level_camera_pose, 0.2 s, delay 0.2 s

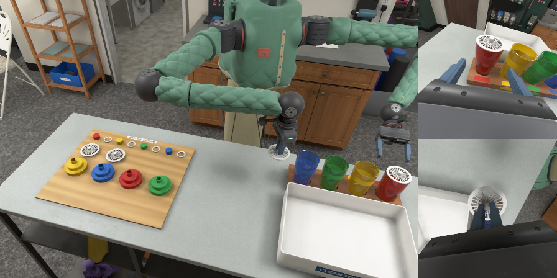R 278 788 808, 0 100 0, -16 0 99, 13. L 739 834 819, -24 34 -91, -97 0 25, 92. Base. Camera 987, 1 67 74, 100 -1 0
R570697452500600500484500599013 L685709455476534409403500525092 B500500500

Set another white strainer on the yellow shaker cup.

R594695448500600500484500599009
